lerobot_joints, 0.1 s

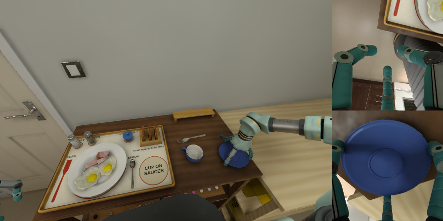R joints 83 76 -114 103 -119 71 -107, 376 -476 25, 0 0 -100, 44 -90 0, 142, tips 0 -83 145, 68 39 147, -68 38 147. L joints 75 84 -75 127 -127 111 -46, 338 411 189, 1 0 -100, 61 -79 0, 44, tips 0 30 147, 26 -15 147, -26 -15 147. Torso joints 466. Base. Head -15 40. Camera 107 -23 651, 74 -20 -64, -27 -96 0
{"right_j1.pos": 82.9, "right_j2.pos": 76.5, "right_j3.pos": -114.1, "right_j4.pos": 102.7, "right_j5.pos": -119.2, "right_j6.pos": 70.7, "right_j7.pos": -106.6, "right_grip.pos": 100, "right_thumb_x.pos": 0.0, "right_thumb_y.pos": -83.2, "right_thumb_z.pos": 145.5, "right_index_x.pos": 67.9, "right_index_y.pos": 38.6, "right_index_z.pos": 146.6, "right_middle_x.pos": -68.0, "right_middle_y.pos": 38.3, "right_middle_z.pos": 146.7, "left_j1.pos": 74.7, "left_j2.pos": 84.0, "left_j3.pos": -74.5, "left_j4.pos": 126.7, "left_j5.pos": -127.5, "left_j6.pos": 110.7, "left_j7.pos": -45.8, "left_grip.pos": 31, "left_thumb_x.pos": 0.0, "left_thumb_y.pos": 29.8, "left_thumb_z.pos": 146.6, "left_index_x.pos": 25.7, "left_index_y.pos": -14.9, "left_index_z.pos": 146.5, "left_middle_x.pos": -26.0, "left_middle_y.pos": -15.3, "left_middle_z.pos": 146.7, "t1.pos": 465.7, "forward.pos": 0.0, "left.pos": 0.0, "turn_left.pos": 0.0, "pan.pos": -15.5, "tilt.pos": 40.0}

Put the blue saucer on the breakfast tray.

{"right_j1.pos": 87.5, "right_j2.pos": 78.2, "right_j3.pos": -113.4, "right_j4.pos": 106.1, "right_j5.pos": -120.1, "right_j6.pos": 77.1, "right_j7.pos": -106.7, "right_grip.pos": 91, "right_thumb_x.pos": 0.0, "right_thumb_y.pos": -70.9, "right_thumb_z.pos": 149.4, "right_index_x.pos": 47.2, "right_index_y.pos": 27.5, "right_index_z.pos": 151.6, "right_middle_x.pos": -47.1, "right_middle_y.pos": 27.5, "right_middle_z.pos": 151.6, "left_j1.pos": 74.7, "left_j2.pos": 84.1, "left_j3.pos": -74.5, "left_j4.pos": 126.8, "left_j5.pos": -127.4, "left_j6.pos": 110.6, "left_j7.pos": -45.8, "left_grip.pos": 31, "left_thumb_x.pos": 0.0, "left_thumb_y.pos": 29.4, "left_thumb_z.pos": 146.3, "left_index_x.pos": 25.5, "left_index_y.pos": -15.2, "left_index_z.pos": 146.6, "left_middle_x.pos": -26.3, "left_middle_y.pos": -15.4, "left_middle_z.pos": 146.8, "t1.pos": 466.0, "forward.pos": 0.0, "left.pos": 0.0, "turn_left.pos": 0.0, "pan.pos": -15.5, "tilt.pos": 39.9}
